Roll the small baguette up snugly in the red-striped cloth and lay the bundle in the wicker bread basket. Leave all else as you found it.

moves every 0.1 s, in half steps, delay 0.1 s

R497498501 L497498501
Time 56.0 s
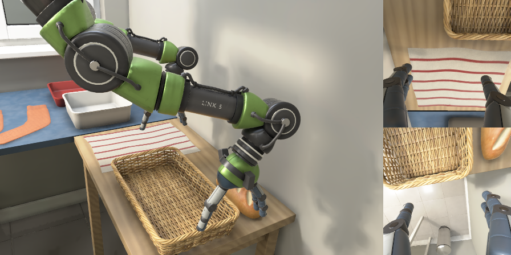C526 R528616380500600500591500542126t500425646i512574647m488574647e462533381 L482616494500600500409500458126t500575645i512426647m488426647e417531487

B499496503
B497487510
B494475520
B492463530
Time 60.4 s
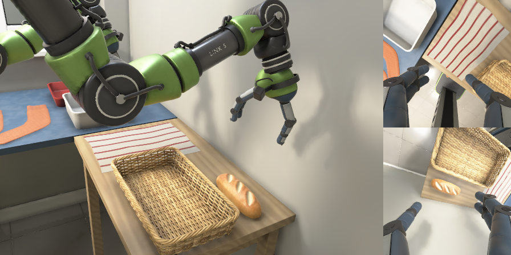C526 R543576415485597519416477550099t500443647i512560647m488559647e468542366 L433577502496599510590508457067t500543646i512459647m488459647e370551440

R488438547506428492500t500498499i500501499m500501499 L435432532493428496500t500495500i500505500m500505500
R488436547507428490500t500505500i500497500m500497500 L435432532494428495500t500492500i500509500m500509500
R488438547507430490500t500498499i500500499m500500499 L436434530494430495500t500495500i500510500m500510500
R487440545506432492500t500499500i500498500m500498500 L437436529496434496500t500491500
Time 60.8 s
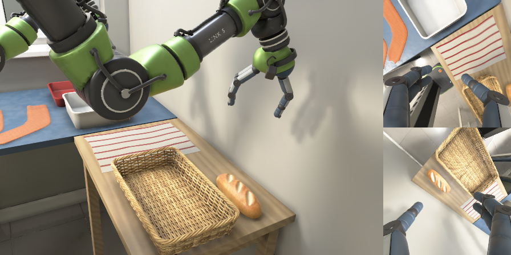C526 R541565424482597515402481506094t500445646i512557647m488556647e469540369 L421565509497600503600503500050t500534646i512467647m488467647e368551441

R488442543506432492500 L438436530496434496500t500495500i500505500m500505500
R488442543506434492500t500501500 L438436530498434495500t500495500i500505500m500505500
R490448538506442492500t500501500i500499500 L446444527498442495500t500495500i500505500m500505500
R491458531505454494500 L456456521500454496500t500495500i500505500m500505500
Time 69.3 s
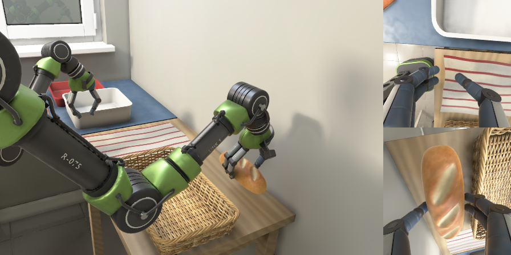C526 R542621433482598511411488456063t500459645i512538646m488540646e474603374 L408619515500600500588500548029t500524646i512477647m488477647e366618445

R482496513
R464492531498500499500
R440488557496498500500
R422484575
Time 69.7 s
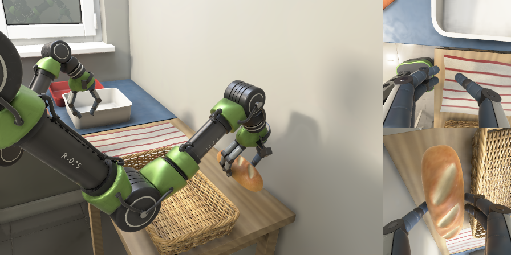C526 R539620436482598510411488456063t500459645i512538646m488540646e473603374 L408619515500600500588500548029t500524646i512477647m488477647e366618445

R409482589494498499500
R403482592494500499500
R400482593492500498500
R401484591492500498500
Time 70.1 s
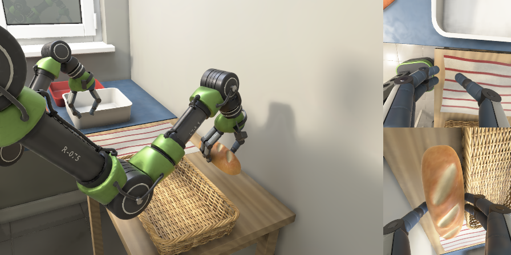C526 R524618450482598506411487456063t500459645i512538646m488540646e469602382 L408619515500600500588500548029t500524646i512477647m488477647e366618445

R401486591493500496500
R402488594493500496500
R400492593491500496500
R400494593491498496500
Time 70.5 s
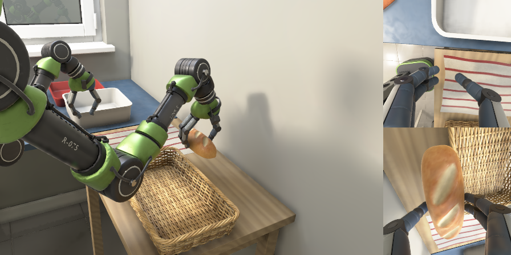C526 R508616466484599502411486457063t500459645i512538646m488540646e462600391 L408619515500600500588500548029t500524646i512477647m488477647e366618445

R398498592491498496500
R399502590491498496500
R397508590494498495500
R396514587
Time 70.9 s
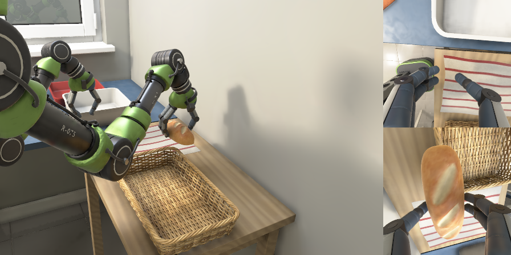C526 R492616481487599496411486457063t500459645i512538646m488540646e455595401 L407619515500600500588500548029t500524646i512477647m488477647e366618445

R397522585502498496500
R399530582504498500500
R401538578512498504500
R403544574517498506500
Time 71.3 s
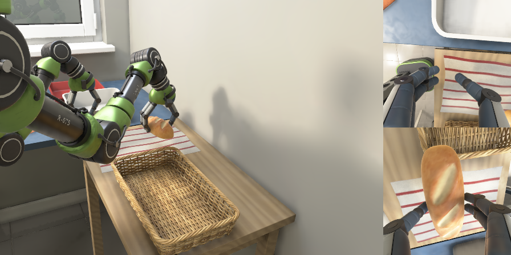C526 R475620495488599496411487456063t500459645i512538646m488540646e447590409 L407619515500600500588500548029t500524646i512477647m488477647e366618445

R411552567522498509500
R423560556523498512500
R448566537520500510500
R473570518
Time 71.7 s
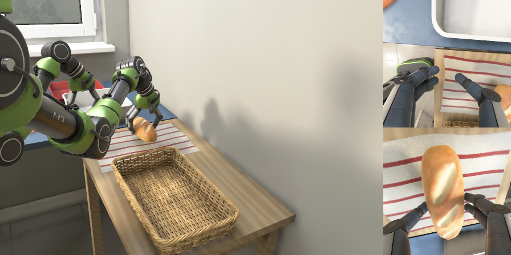C526 R460629507483598506412488453063t500459645i512538646m488540646e441588411 L407619515500600500588500548029t500524646i512477647m488477647e366618445

R490560506
R498548499
R499528497
hold
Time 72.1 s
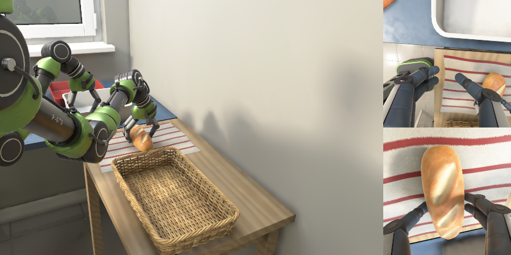C526 R458639509481598510412488453063t500459645i512538646m488540646e440590410 L408619515500600500588500548029t500524646i512477647m488477647e366618445

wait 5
R502496496
hold
hold
R501498498
hold
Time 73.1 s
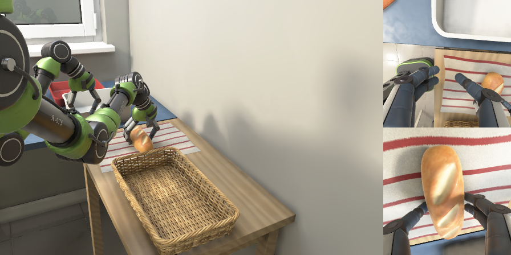C526 R458640509482598510412488453063t500459645i512538646m488540646e440591409 L407619515500600500588500548029t500524646i512477647m488477647e366618445

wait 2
Rt500504500i500496500m500496500
Rt500499500i500499500m500499500
Rt500498500i500502500m500502500
Rt500497500i500503500m500503500
Rt500497500i500504500m500504500
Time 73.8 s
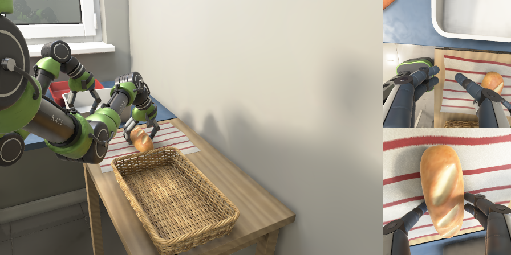C526 R458640509482598510412488453066t500457645i512540646m488540646e440591409 L407619515500600500588500548029t500524646i512477647m488477647e366618445

Rt500493500i500509500m500508500
hold
hold
hold
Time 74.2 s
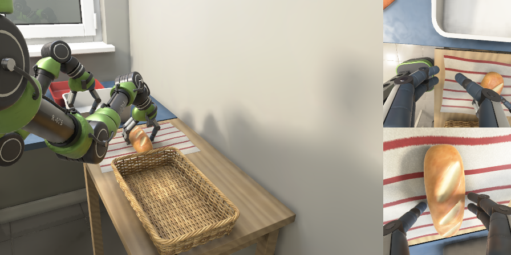C526 R458640509482598510412488453079t500451645i512547647m488547646e440591409 L407619515500600500588500548029t500524646i512477647m488477647e366618445

hold
R500486496
R500464496
R495442488501500498500t500502500i500499500m500499500 L499500497
R488428479501498494500 L501504498
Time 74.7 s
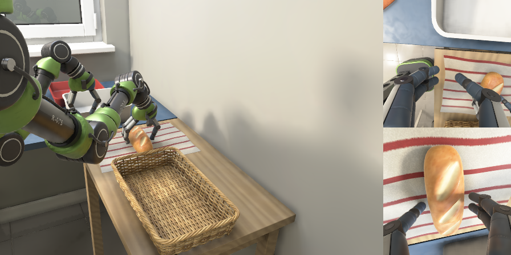C526 R458638508482598510412488454081t500450645i512549646m488549646e440591409 L407619515500600500588500548029t500524646i512477647m488477647e366618445

R478434460500498487500 L501510498
R469450442501500480500t500506500i500496500m500496500 L501516498
R460470428502500479500t500504500 L502522496
R458484423501500480500t500506500i500495500m500494500 L504524497
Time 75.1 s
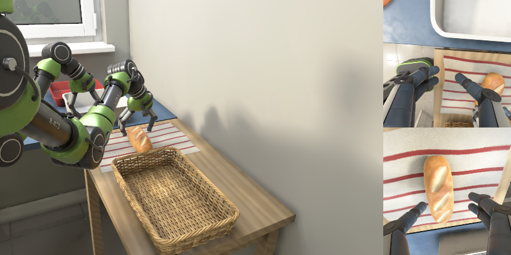C526 R456628504487599511412494453078t500453645i512548646m488547646e438594406 L408620515500600500588500548029t500524646i512477647m488477647e366618444

R457492420499500484500t500506500i500495500m500495500 L504524497
R461496422496500487500i500495500m500495500 L503524499
R463504421494500490500t500505500i500489500m500489500 L503524499
R462510423492500494500t500505500i500494500m500495500 L504524497
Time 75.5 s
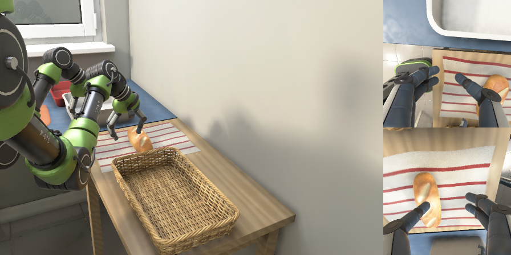C526 R449626491498599511412503453065t500460645i512542646m488542646e432603396 L408625515500600500588500548029t500524646i512477647m488477647e365619442

R464514424493500496500t500510500i500489500m500489500 L504524497
R465518427492500498500t500505500i500495500m500495500 L504522497501502503500
R469520428491500500500t500510500i500490500m500490500 L503522499
R468524430488500501500t500503500i500497500m500498500 L503522499
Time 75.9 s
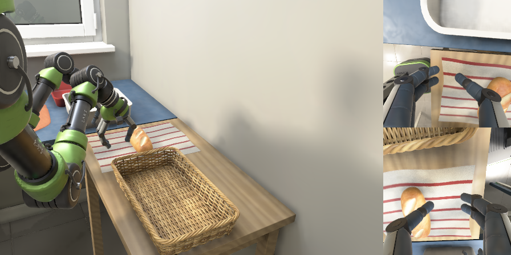C526 R444628479501600507412504453048t500467645i512532647m488532646e429608388 L409629515500600500588500548029t500524646i512477647m488477647e365619440

R472524435490500502500i500497500m500498500 L503520499500500500500
R477522444490500502500t500504500i500495500m500495500 L502518496
R482514460m500495500
L502506496
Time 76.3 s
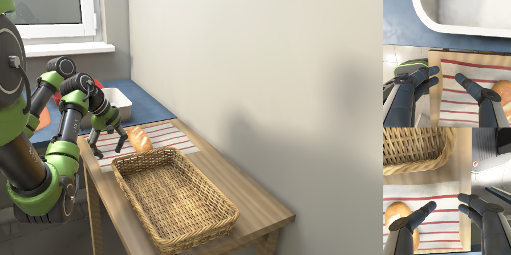C526 R439632468500600502412501453039t500471645i512528647m488528646e428612380 L409632516499600500588501547029t500524646i512477647m488477647e364620439

R496502489m500499500
Rt500505499i500496499m500496499
Rt500501500i500499500m500499500
Rt500504499i500497499m500497499
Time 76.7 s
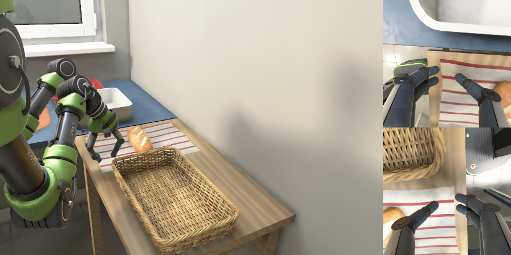C526 R438633466500600500412500453031t500476645i512523646m488524646e427613378 L409633515499600500588501547029t500524646i512477647m488477647e364620438

Rt500499501i500501501m500500501
hold
Rt500498501
L499496497
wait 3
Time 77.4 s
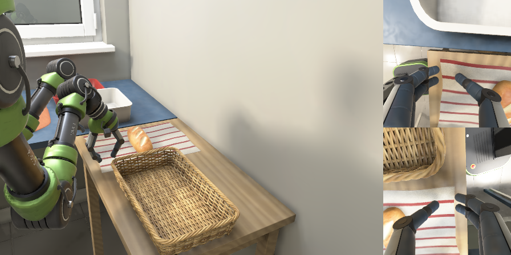C526 R438633465500600500412500453030t500476645i512523647m488523647e427613379 L409633515499600500588501547029t500524646i512477647m488477647e364620438

R500514500 L501514498
R499528502 L502528501
R499538502 L502538501
R499538502 L500538500
R498536499 L501536498
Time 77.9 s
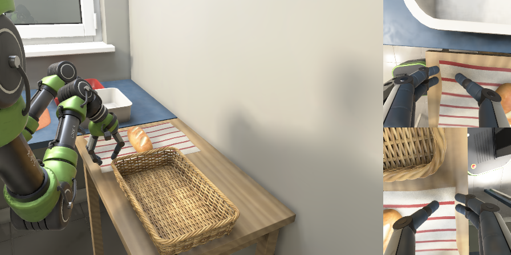C526 R438637466500600500412500453030t500476645i512523647m488523647e428613378 L409637516499600500588501547029t500524646i512477647m488477647e363620437

R499532497 L499532497
R499522497 L499522497
hold
hold
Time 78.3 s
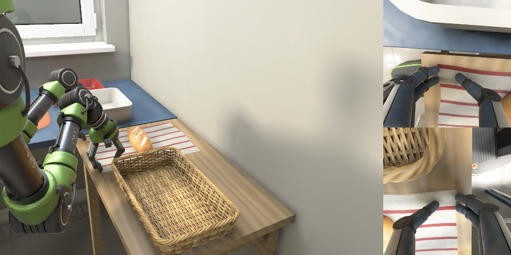C526 R438642466500600500412500453030t500476645i512523647m488523647e428614376 L410642516500600500588500547029t500523645i512477647m488477647e362620435

hold
L501508498
Ri500500499 L501512498
Rm500501499 L499514497t500501500
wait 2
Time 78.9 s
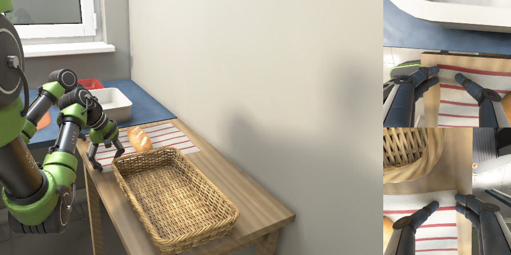C526 R438642466500600501412500453029t500476645i512523646m488523646e428614376 L410642516500600501588500547029t500523645i512477646m488477646e362620435

Rt500499500 Lt500501501
R499504497 Lt500501501
Ri500500501m500500501
R499506497
R501510498t500499501
R501512498 Lt500502502
hold
R501514498
Ri500501500m500499500 Lm500501501
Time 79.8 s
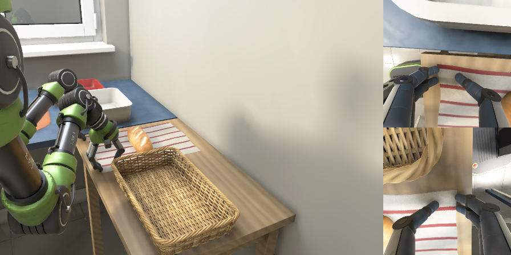C526 R438642466500600501412501453030t500476645i512523646m488523647e428614376 L410642516500600501588499547029t500523646i512477646m488477646e362620435

hold
Lt500503501
R501512498t500503500i500497500m500496500 L501514498t500496500i500504500m500504500
R503510499t500504500i500496500m500495500 L503510499t500494500i500505500m500505500
R506508501t500505500 L506508501i500505500
R508508502i500496500m500495500 L506508501t500495500i500505500m500505500
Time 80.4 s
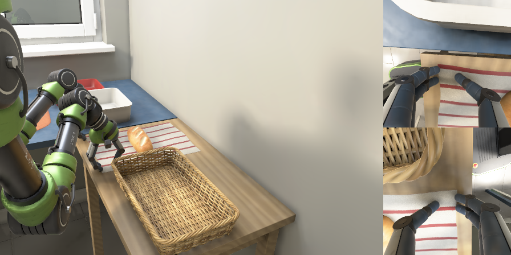C526 R438642466500600501412501453027t500477645i512522646m488522646e428614376 L410642516500600501588499547026t500522646i512479647m488478647e362620435

R508508502t500504500i500496500m500495500 L506508501t500495500i500505500m500505500
R508508502t500504500i500496500 L506508501t500495500i500505500m500505500
R508508502i500496500m500496500 L506508501i500505500m500505500
R508508502t500503500i500496500m500496500 L506508501t500496500i500505500m500505500
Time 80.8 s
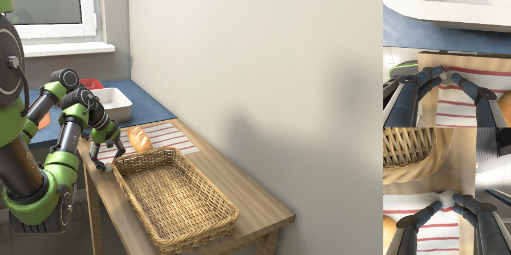C526 R439642467500600501412500453018t500483645i512518646m488517646e428614377 L411642517500600500588500547015t500516645i512485647m488483647e363620436

R508508502t500503501i500496501m500496501 L506508501t500496500i500505500m500505500
R508508502t500503501m500496500 L507510504t500496501i500505500m500505500
R510510503t500503501i500496500m500496500 L507510504t500496501i500505500m500505500
R510510503t500504501i500495500m500495500 L507510504t500496501i500505500m500505500
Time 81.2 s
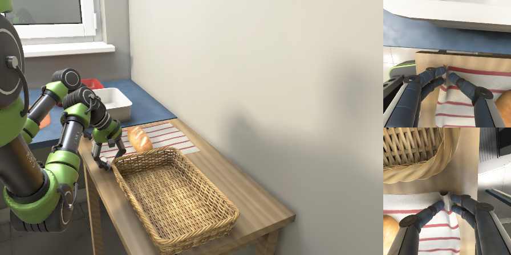C526 R440642467500600500412500453011t500487645i512515647m488514647e428614377 L412642517500600500588500547005t500511645i512490647m488488647e363620437

R510510503t500504500m500495500 L507510504t500496500i500505500m500505500
R510510503t500503501i500495500m500495500 L507510504t500496500i500505500m500505500
R510512503t500504501i500495500m500495500 L508512502t500496501i500505500m500505500
Ri500495500m500495500 Li500506500m500506500
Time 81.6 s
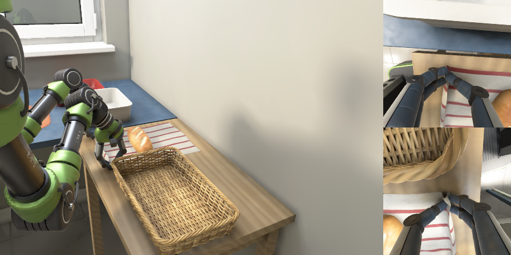C526 R441642468500600501412500453001t500492645i512511646m488509647e429613378 L413642518500600500588500547000t500506645i512493647m488492647e364620438

Rt500504501i500495500m500495500 Lt500501500i500507499m500507499
Rt500499500i500495500m500494500 Lm500508499
R504510500i500494500 L504512502t500487494i500512495m500511495
R506498501i500493499m500492499 L508498502t500476487i500518490m500518490
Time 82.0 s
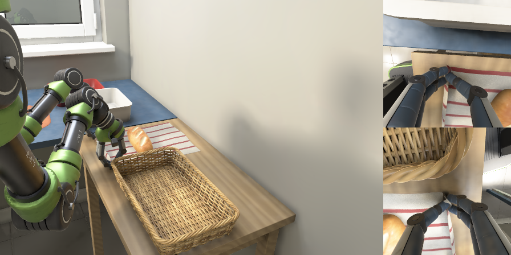C526 R442642468500600501412500453000t500495646i512508647m488508648e429613378 L414642518499600500588500547000t500507646i512494648m488494648e364620438

R511482505i500493499 L512482504t500469481i500523486m500523486
R514462507t500512495i500491496m500491496 L514460503
R514446507t500523488i500484491m500484491 L514442503
R511442505t500531481i500478486m500478486 L513440502m500523487
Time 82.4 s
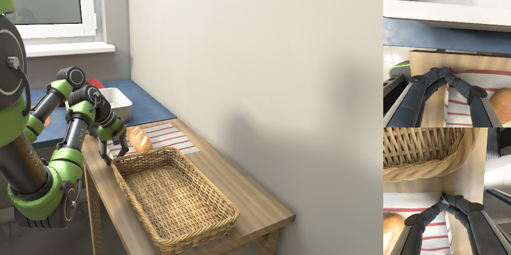C526 R443640470500600500412500453000t500492646i512504648m488504648e429613379 L416640519499600500588501547000t500504646i512495647m488494647e365619440

R510450503i500478487 L511448501
R505468503t500528482 L509466500
hold
R501494498
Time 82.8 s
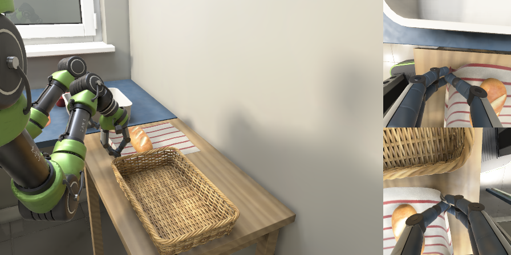C526 R445632471500600500412500453000t500494645i512503647m488504647e430611383 L417632519500600500588500547000t500504646i512495647m488494647e368618444

hold
Ri500479488 L499498497
hold
hold
hold
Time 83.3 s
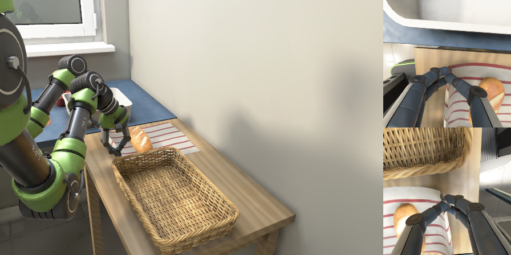C526 R445631471500600500412500453000t500494645i512503647m488504647e430611383 L418631519499600500588501547000t500504646i512495647m488494647e368618445

R501500498
L498500499
hold
R499500497
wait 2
R510484503 L512482504
R522466509 L524464510
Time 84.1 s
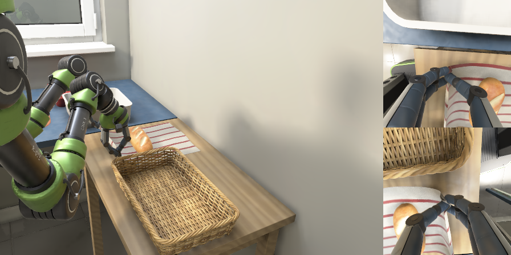C526 R445632471500600500412500453000t500494645i512503647m488504647e430611383 L417631520499600500588501547000t500504646i512495647m488494647e368618445

R536450518 L538446517
R546444521 L549440522
R552444526 L557442529
R560450528 L565448530
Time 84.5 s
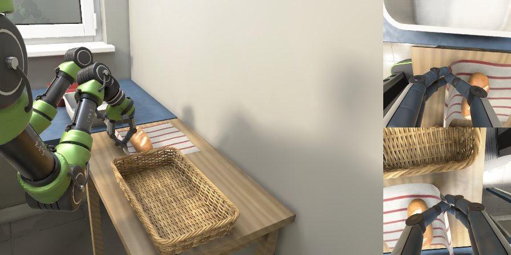C526 R451624474500600500412500453000t500494645i512503647m488504647e432608388 L424623523499600500588501547000t500504646i512495647m488494647e372616451

R566462533 L570462535
R572474534 L575474537
R574490535 L577492538
R572506534 L578508537
